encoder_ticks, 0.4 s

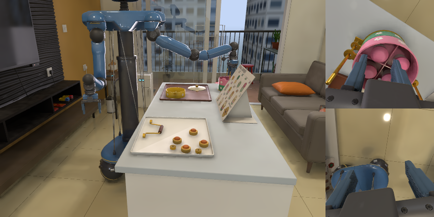R joints 9 4 111 0 -112 -9, 451 -271 788, 5 0 -100, 0 -100 0, 94. L joints 78 58 51 0 -108 13, 211 842 949, 0 0 -100, 100 1 0, 47. Torso joints 607. Base. Camera 2065 -62 1361, -93 16 -34, 18 98 -1
2147,2091,3312,2052,773,1949,94,2939,2705,2623,2051,816,2191,47,607,0,0,2048

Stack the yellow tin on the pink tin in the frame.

2147,2090,3312,2052,774,1949,94,2938,2708,2615,2050,819,1686,47,607,0,0,2048
